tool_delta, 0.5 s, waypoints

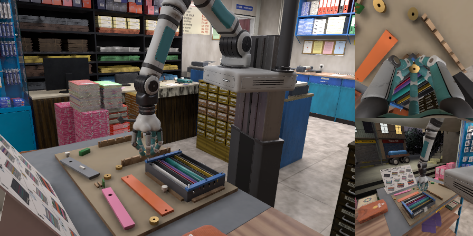R -103 389 899, 0 100 0, 87 0 49, 20, tips 0 -18 146, 18 -6 146, 11 15 146, -10 14 146, -16 -6 146. Base. Camera 485, 1 27 96, 100 -2 0

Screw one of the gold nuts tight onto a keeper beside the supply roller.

R497501504500499497485t500507496i491504495m493492494r508492494l510503494 B500500500
